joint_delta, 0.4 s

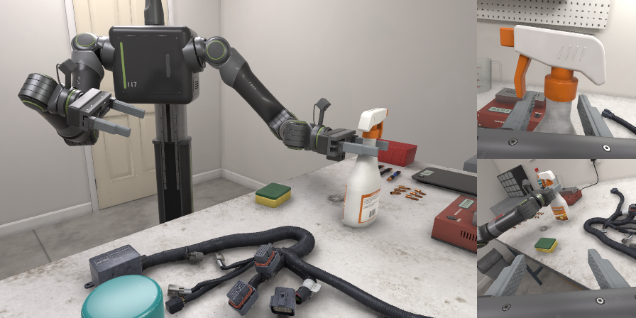R joints 45 -7 79 68 -91 -39, 577 97 235, -6 95 -31, 96 -3 -29, 82. L joints 10 44 88 -40 -53 80, 578 650 185, 62 78 0, 78 -62 0, 56. Torso joints 781. Camera 1280 377 361, -96 -5 -28, -6 100 1

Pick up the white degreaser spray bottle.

R500500499500500500500 L499500502501499498471
